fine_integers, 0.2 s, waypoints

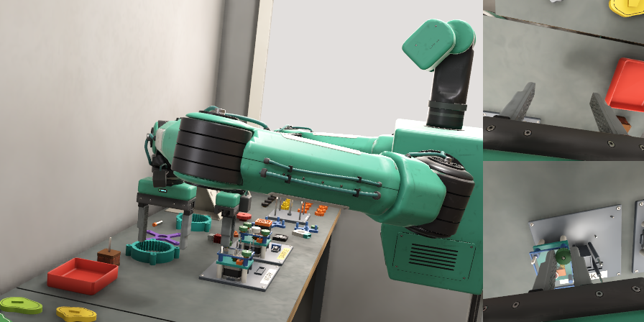R 497 -54 84, 0 -1 -100, -1 -100 1, 21. L 578 162 128, 0 0 -100, 100 0 0, 80. Base. Camera 156 1282 493, 23 -96 -15, -96 -25 10
49711,-5383,8424,31350,-103,40,2104,57798,16204,12798,-22219,-22200,-60,8005,0,0,0

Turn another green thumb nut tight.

49639,-5432,8441,30207,-8342,-2,1666,57795,16182,12797,-22213,-22192,-66,8005,-2,-1,-1
